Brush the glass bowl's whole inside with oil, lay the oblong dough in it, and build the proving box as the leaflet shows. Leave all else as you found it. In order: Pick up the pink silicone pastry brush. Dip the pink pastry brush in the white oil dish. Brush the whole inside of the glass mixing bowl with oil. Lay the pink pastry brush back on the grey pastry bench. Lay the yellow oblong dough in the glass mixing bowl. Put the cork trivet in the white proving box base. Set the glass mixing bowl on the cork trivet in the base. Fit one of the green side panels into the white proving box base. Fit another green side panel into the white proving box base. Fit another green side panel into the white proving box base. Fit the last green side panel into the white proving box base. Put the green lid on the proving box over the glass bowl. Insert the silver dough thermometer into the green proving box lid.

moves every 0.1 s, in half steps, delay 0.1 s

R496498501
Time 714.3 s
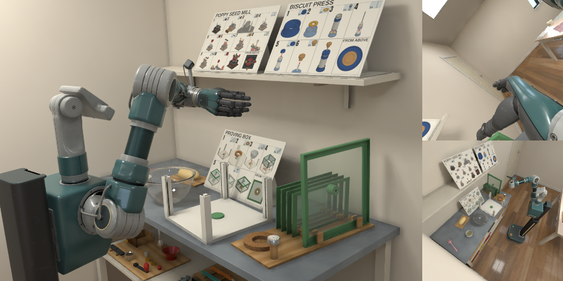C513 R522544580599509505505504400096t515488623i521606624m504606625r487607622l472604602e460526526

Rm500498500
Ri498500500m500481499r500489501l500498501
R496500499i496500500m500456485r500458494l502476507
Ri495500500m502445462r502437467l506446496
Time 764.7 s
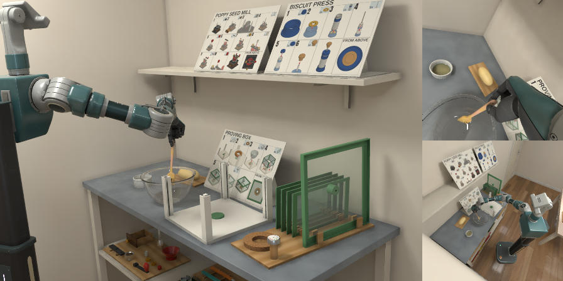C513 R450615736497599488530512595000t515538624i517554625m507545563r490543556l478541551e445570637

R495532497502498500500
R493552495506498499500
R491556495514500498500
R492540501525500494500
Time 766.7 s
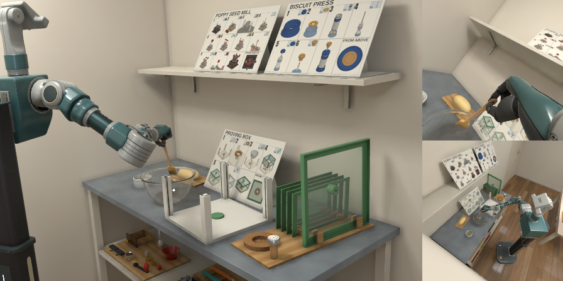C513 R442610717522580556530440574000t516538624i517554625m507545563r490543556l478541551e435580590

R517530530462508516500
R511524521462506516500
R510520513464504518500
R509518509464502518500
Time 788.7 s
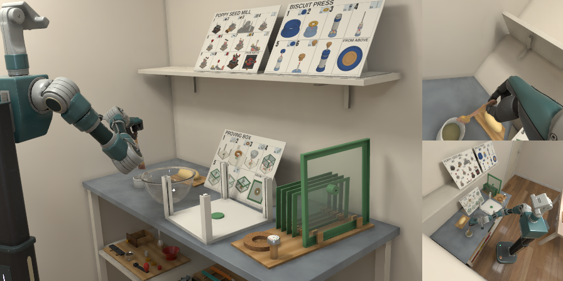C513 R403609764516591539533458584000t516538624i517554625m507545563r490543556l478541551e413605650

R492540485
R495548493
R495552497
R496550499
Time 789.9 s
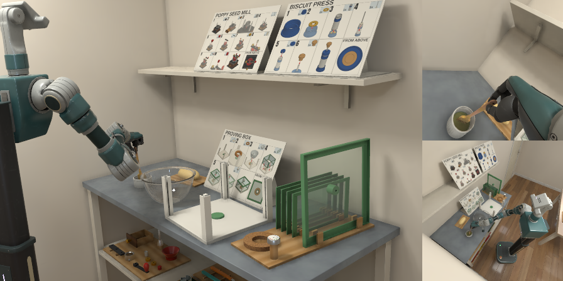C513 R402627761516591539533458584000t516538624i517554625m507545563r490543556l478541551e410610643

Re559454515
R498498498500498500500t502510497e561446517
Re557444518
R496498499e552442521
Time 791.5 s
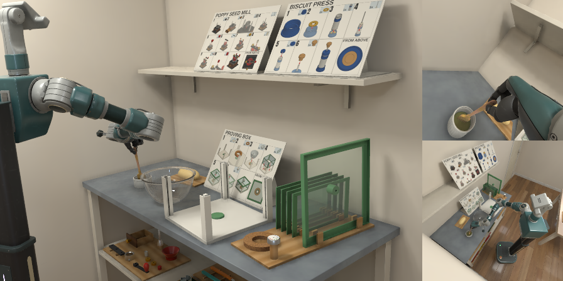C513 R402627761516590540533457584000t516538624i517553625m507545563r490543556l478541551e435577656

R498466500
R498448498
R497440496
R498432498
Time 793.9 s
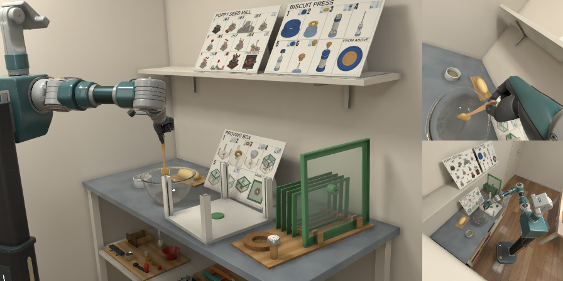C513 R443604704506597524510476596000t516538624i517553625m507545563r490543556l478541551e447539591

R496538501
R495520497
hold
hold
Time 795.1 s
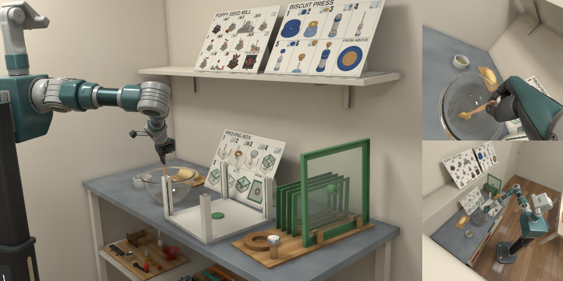C513 R443625700506599515510484598000t516538624i517553625m507545563r490543556l478541551e449543597

R492486475462500504500
R494476503460500504500
R497472523458498504500
R499468535458498504500e518504580
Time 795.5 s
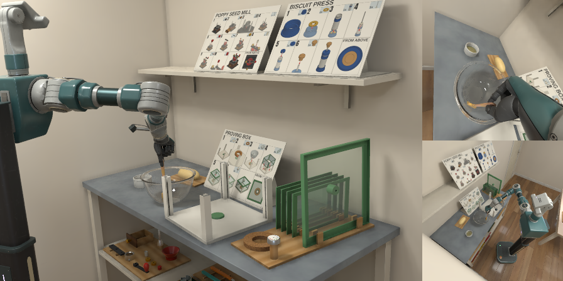C513 R442624694504599490510510599000t516537624i517553625m507545563r490543556l478541551e450543599

R502464540460500504500e514500593
R505458544460500504500
R500458540458500504500
R500448540460500504500
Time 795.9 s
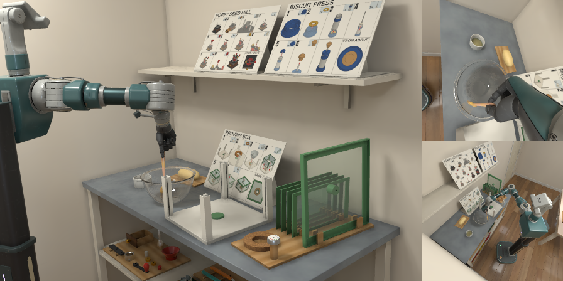C513 R443617701500592462509538592000t516537624i517553625m507545563r490543556l478541551e452544618

R501444546464502503500
R504472564478508501500
R504508578496512499500
R501530548516512496500i501491496
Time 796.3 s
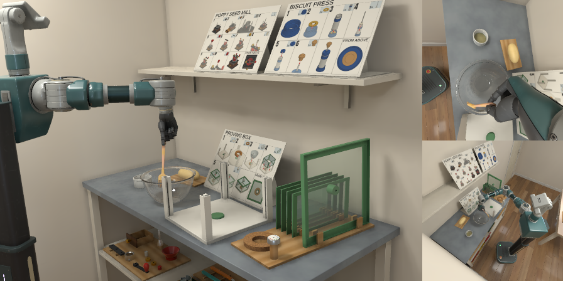C513 R444607711496581441509559580000t516537624i517553625m507545563r490543556l478541551e451543639

R497532505531512493500
R493530469539512490500
R490528459541510490500
R491526467541508490500
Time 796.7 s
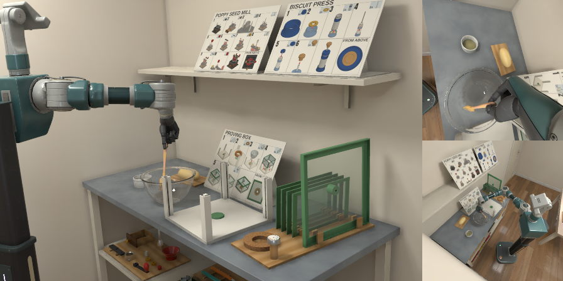C513 R444614716495590456518544588000t516537624i517553624m507545563r490543556l478541551e451546634

R490522477539506490500
R493518483539504490500
R493516483539504490500
R495514482539504490500
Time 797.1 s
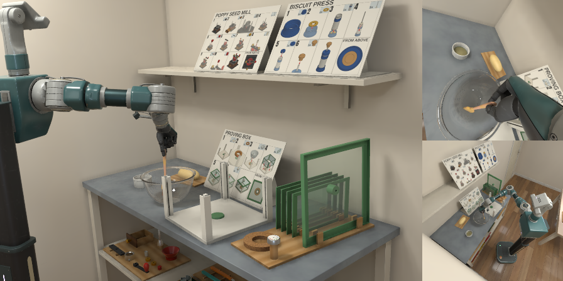C513 R443619712501599483525516595000t516537624i517553624m507545563r490543556l478541551e452547618

R495514482539504488500
R495516482539504488500
R495518482539504488500
R493518483535504491500
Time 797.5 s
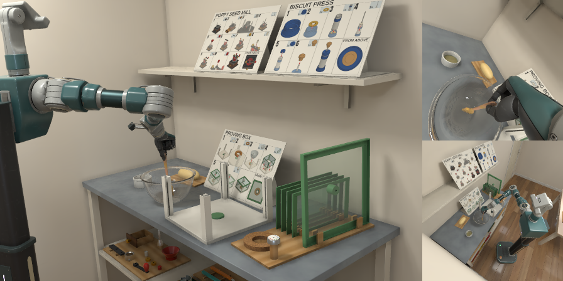C513 R443623709509599510528488595000t516538624i517553625m507545563r490543556l478541551e451547607

R491522481531502491500
R486530472519502495500
R482536458
R475532441500500500500
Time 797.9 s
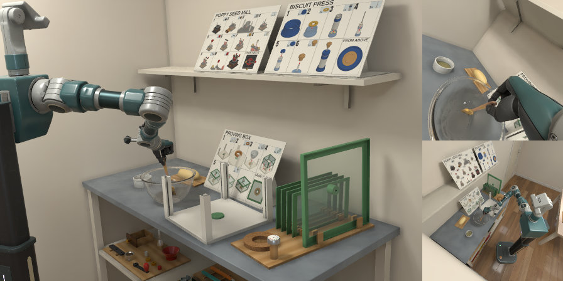C513 R442628706515594530528467590000t516538624i517553625m507545563r490543556l478541551e450548602

R471522428492500501500
R472504435481500505500
R479486457471500508500
R488476488465500511500
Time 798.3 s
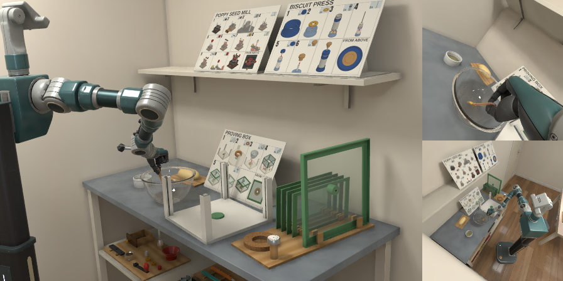C513 R437632692514596525529472592000t516537624i517553624m507545563r490543556l478541551e448545596

R496472511465500511500
R502468526463500512500
R504466530462500514500
R505464534462498514500e513514557
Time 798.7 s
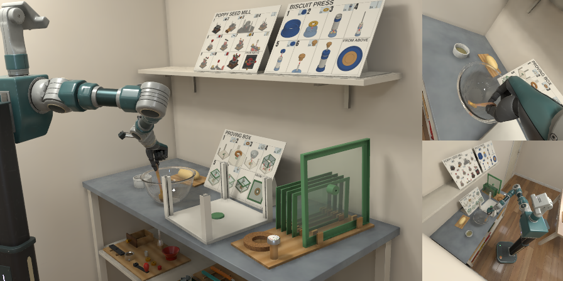C513 R436627692506600501531497595000t516537624i517553624m507545563r490543556l478541551e449544597

R505464536462498514500e514510565
R506464540461498512500
R506466540461500512500
R506460542461500512500
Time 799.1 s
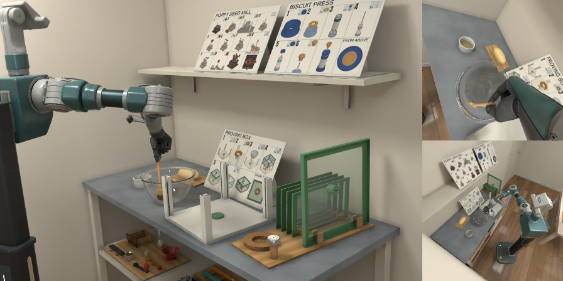C513 R438620699496596474529526592000t516537624i517553624m507545563r490543556l478541551e452547611

R508452539462500514500
R511448545463502512500
R514452551467504511500
R515478560482506505500
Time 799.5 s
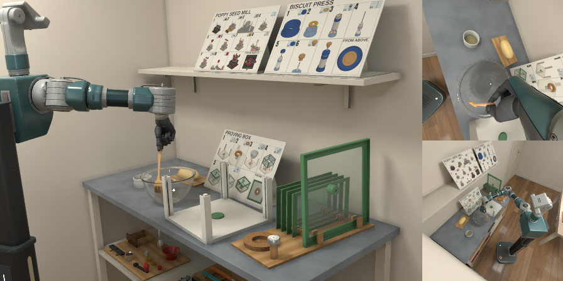C513 R440611707487585449525552581000t516537624i517553624m507545563r490543556l478541551e452548630

R520514564504512497500
R512534537521514491500
R500534498530512485500
R490526471534510483500
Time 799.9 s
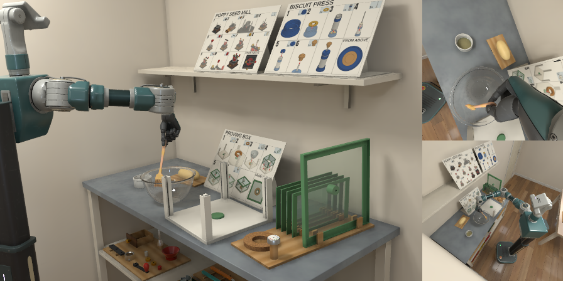C513 R443611719483584449531554578000t516537624i517553624m507545563r490543556l478541551e450550641

R485524468532508485500t501513495i502491497
R487518478525506490500
R490514487515504494500
R493508495508502497500
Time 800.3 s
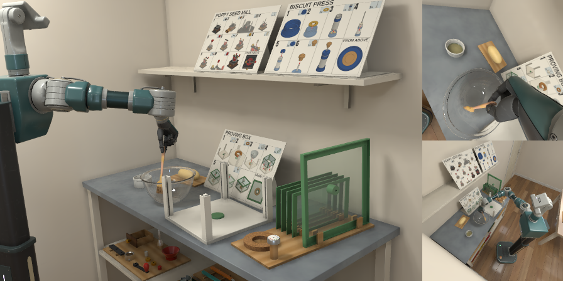C513 R442617714489594469540533586000t516539624i517554625m507545563r490543556l478541551e452551627

hold
hold
Rt501510496i501489495
hold
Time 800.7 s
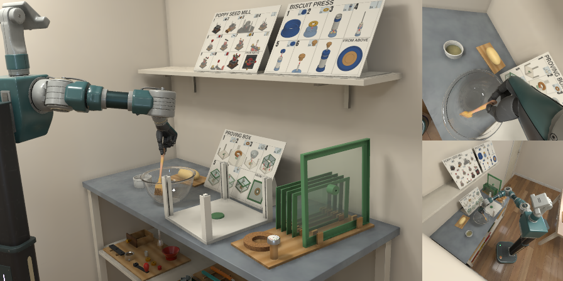C513 R441618714491595472541530586000t516539624i517555625m507545563r490543556l478541551e452551626

hold
hold
hold
hold
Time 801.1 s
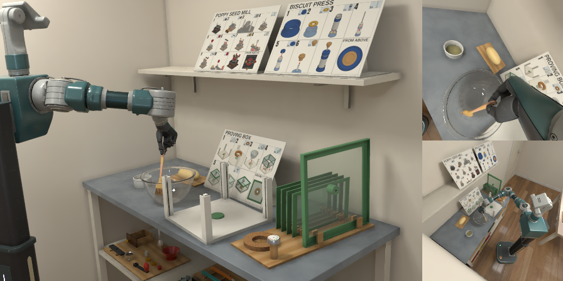C513 R441618713490595472541530586000t516538623i517554624m507545563r490543556l478541551e452551625

hold
hold
R496498499502500500500
R495500493506502497500
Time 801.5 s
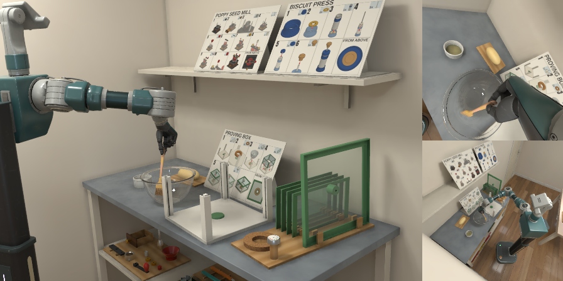C513 R441618713490595472541530586000t515538623i517554624m507545563r490543556l478541551e452551625

R492502485511502494500
R487506478519502491500
R483510470525504488500
R480514465530504485500
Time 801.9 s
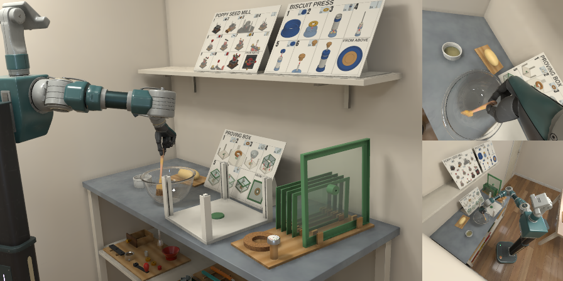C513 R440619712494598479543521588000t515538623i517554624m507545563r490543556l478541551e452551620

R478514461532504483500
R476516459534504483500
R476516461534504483500
R477522467525504488500
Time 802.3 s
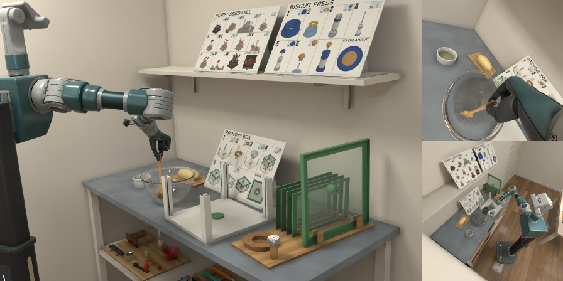C513 R437622705505600502547496588000t515538623i517554624m507545563r490543556l478541551e451549608

R478524475512504496500
R478518477491502507500
R481506479476500514500
R486490490468500519500t501512496i501491497
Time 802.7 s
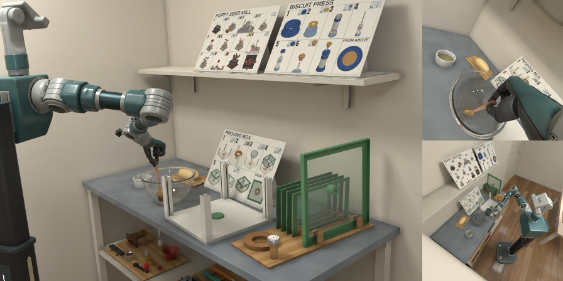C513 R433626699508599510549488586000t515538623i517554624m507545563r490543556l478541551e450549604

R494478503465500520500
R503470520465500520500e508494541
R509466531465498520500
R514466538465498521500
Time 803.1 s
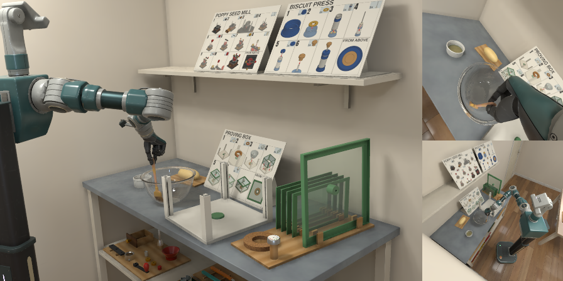C513 R432623698495599486549514586000t515538624i516554625m507545563r490543556l478541551e451549609

R514466538465500521500
R516458536465500520500
R516448536466500519500
R518448542468502519500
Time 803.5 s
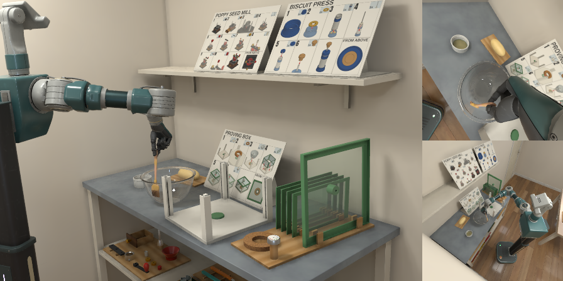C513 R435616706480591463544542579000t515538624i516554625m507545563r490543556l478541551e452550624

R524458549474504514500
R531490556491508505500
R533520556507512495500
R518534524520514485500
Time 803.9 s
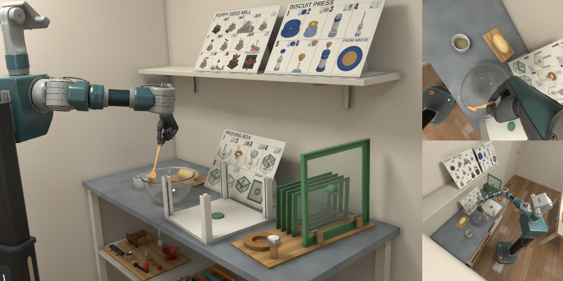C513 R440608716470581449541559570000t515538624i516554625m507545563r490543556l478541551e450550640

R496532488529512477500
R483530466533510475500
R479528467533510477500
R482524474531508477500e505498443
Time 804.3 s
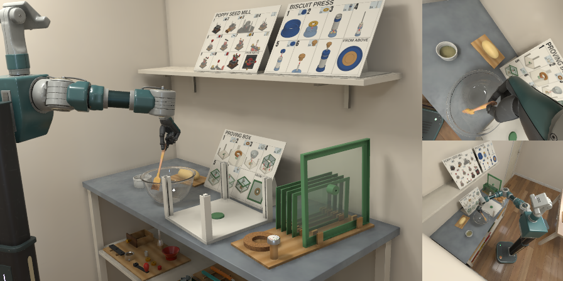C513 R442615717478592466554540574000t515538624i516554625m507545563r490543556l478541551e451551633

R489520479531506475500e504494447
R491516481531504475500
R493514481529504477500
R494508487518502485500
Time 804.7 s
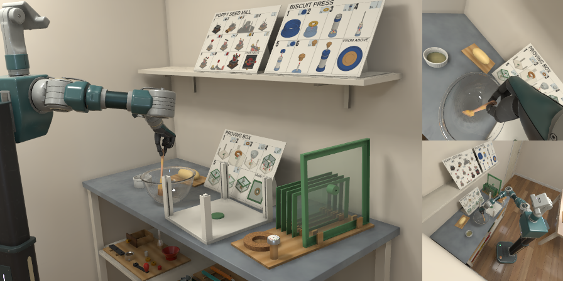C513 R441620713494599488562513577000t515539624i516554625m507545563r490543556l478541551e452551622

hold
hold
R498500500500500500500
hold
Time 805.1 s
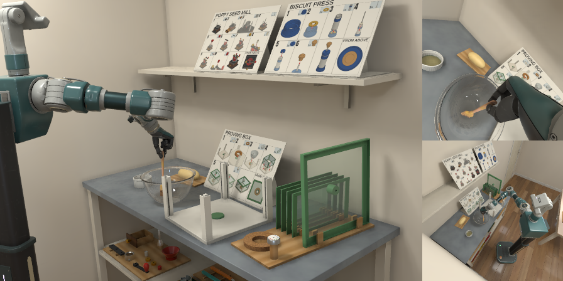C513 R440621712500600496563503578000t515539624i516554625m507545563r490543556l478541551e452552619

hold
R494504489512502488500
R493512483523504478500
R493516479529504475500
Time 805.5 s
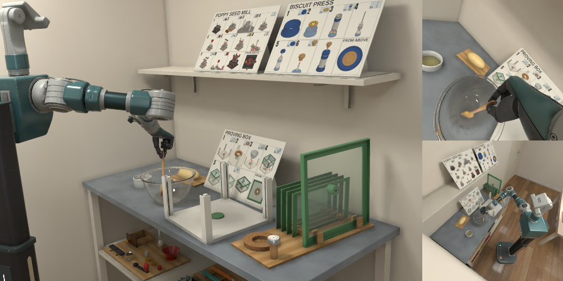C513 R441621712503600499563499577000t515539624i516554625m507545563r490543556l478541551e452552618

R495516481531504475500
R491522481527502478500
R485528480522502483500
R472532476
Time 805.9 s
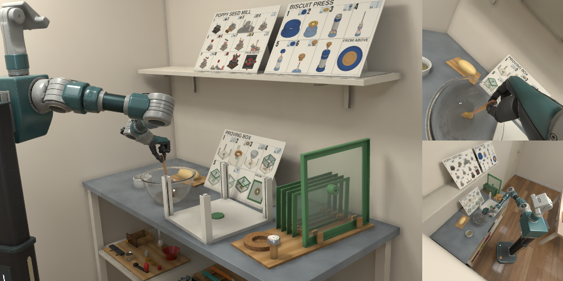C513 R440625708520596519563473573000t515539624i516554625m507545563r490543556l478541551e451555613

R459534468
R443528456496500503500
R438520449491500507500
R446500462484500515500
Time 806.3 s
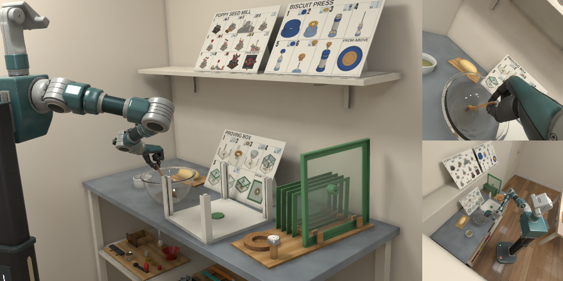C513 R433632702524594523562467571000t515538624i516554625m507545563r490543556l478541551e450559612

R463484483475500522500
R487472506469500525500
R503466520470498527500
R512464528470498527500e509466517
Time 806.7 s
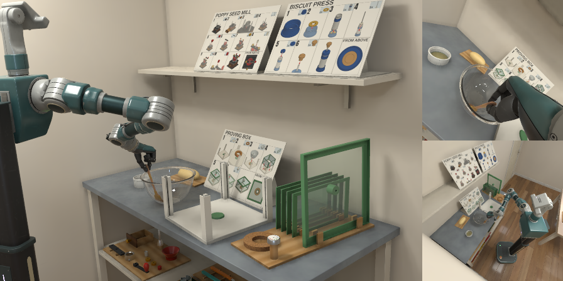C513 R425630697511599508565487574000t515538624i516554625m507545563r490543556l478541551e450557613

R515464530470500527500e508472525
R515464532470500527500
R517464532470500527500
R521464533470500527500
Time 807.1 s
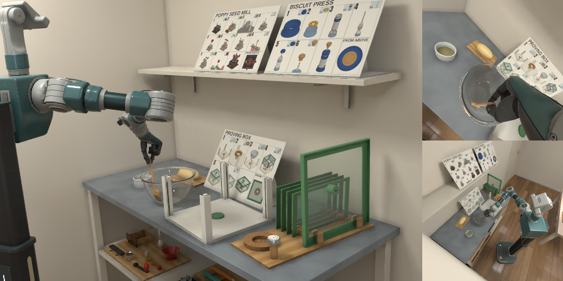C513 R428623703491599487565516574000t515538624i516554625m507545563r490543556l478541551e452552618

R523464535472500527500
R521458535472500527500
R521450533472500527500
R528450538473502524500
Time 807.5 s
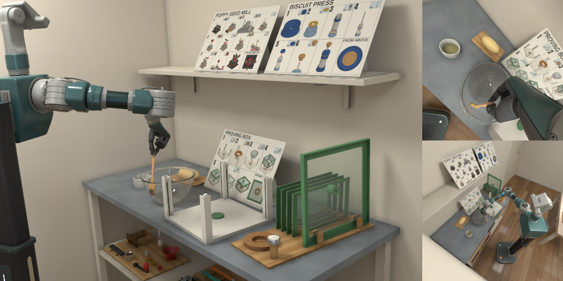C513 R432615709473590467559543568000t515538624i516554625m507545563r490543556l478541551e452551628

R535462543479504519500
R543492546493508505500
R542522540507514491500
R520534513519514479500
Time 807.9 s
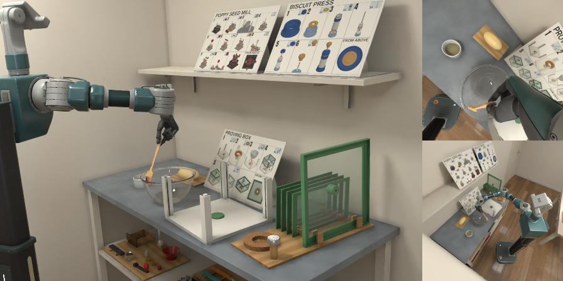C513 R440608718460581456555559559000t515538624i516554625m507545563r490543556l478541551e450551641

R494532487524512474500
R480526473524508474500
R478522477521508477500
R484516486515506481500
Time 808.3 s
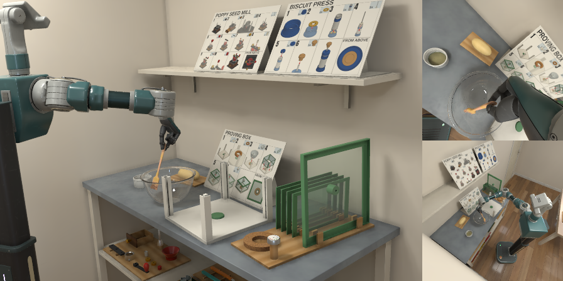C513 R442615719471591472567541562000t515539624i516554625m507545563r490543556l478541551e451552635

R489512492510504488500
R491506495
hold
hold
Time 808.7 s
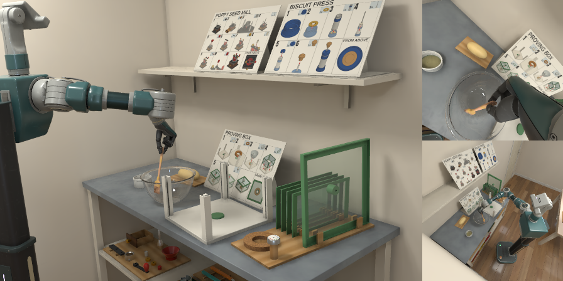C513 R440618717479596480573529562000t515539624i516554625m507545563r490543556l478541551e451553631

hold
hold
R498498498
hold
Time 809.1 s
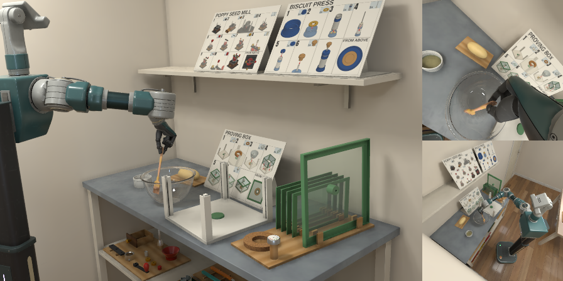C513 R440618717479596480573529562000t515539624i516554625m507545563r490543556l478541551e451553631

hold
Rt503511496i502489496
hold
hold
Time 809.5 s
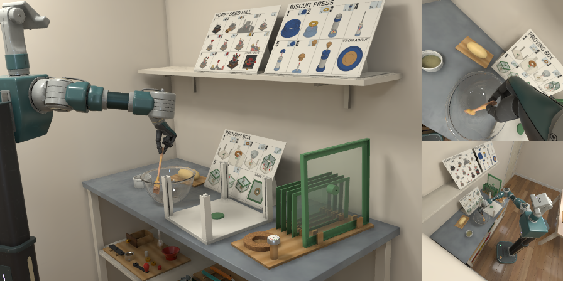C513 R440618717479596480573529562000t515539624i516554625m507545563r490543556l478541551e451553631

hold
R493500493503500495500
R486504488509502491500
R479508481514502484500
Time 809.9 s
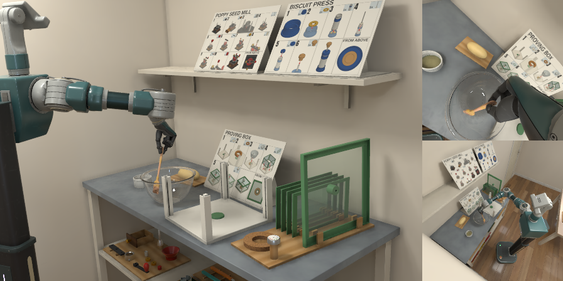C513 R440618717480596481573528562000t516539624i517554625m507545563r490543556l478541551e451553630

R474510476519504479500
R470512472522504474500e502502471
R465514469524506470500e501506478
R463514469526506470500
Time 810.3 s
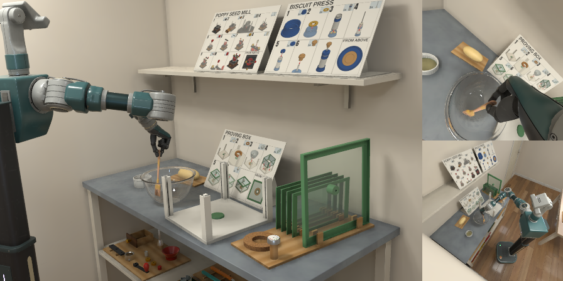C513 R436620713493600493577510563000t516539624i517554625m507545563r490543556l478541551e451554625

R463518469526506472500
R466522477518504483500
R470526486505502495500
R470516490492502511500
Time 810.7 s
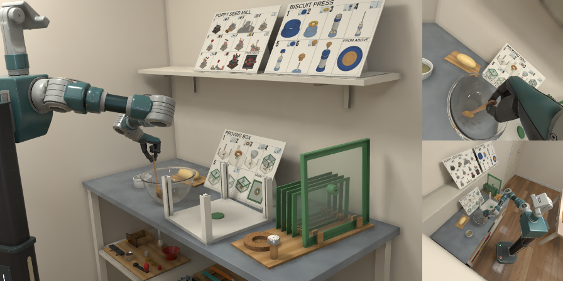C513 R430624707512599509579485560000t516539624i517554625m507545563r490543556l478541551e451558623

R473502492482502525500t501511496
R482486501476500532500
R498476512475500532500
R511470523475498534500
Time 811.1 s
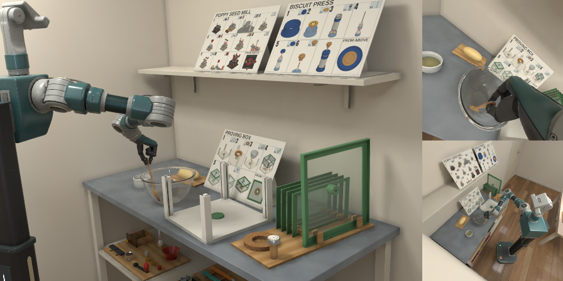C513 R425625706498600499581502559000t516538624i517554625m507545563r490543556l478541551e451557625

R522466527477498534500
R529464530477500534500
R529462532476500532500
R529454532476500532500
